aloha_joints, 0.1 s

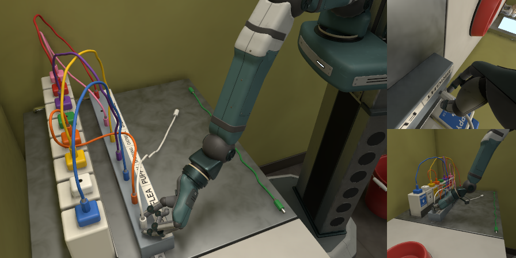R joints -36 71 84 -38 -83, 659 393 73, 90 -9 -43, 1 98 -18, 10, tips 14 30 124, 16 66 126, 7 44 65. Torso joints 742. Base. Camera 636 862 726, -13 -76 -64, -99 16 1
[-0.625, 1.236, 1.471, -0.670, -1.445, 0.10, 0.014, 0.030, 0.124, 0.016, 0.066, 0.126, 0.007, 0.044, 0.065, 0.742, 0.000, 0.000, 0.000]

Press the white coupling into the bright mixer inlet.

[-0.625, 1.236, 1.470, -0.670, -1.445, 0.12, 0.014, 0.028, 0.124, 0.015, 0.065, 0.125, 0.007, 0.043, 0.072, 0.742, 0.000, 0.000, 0.000]
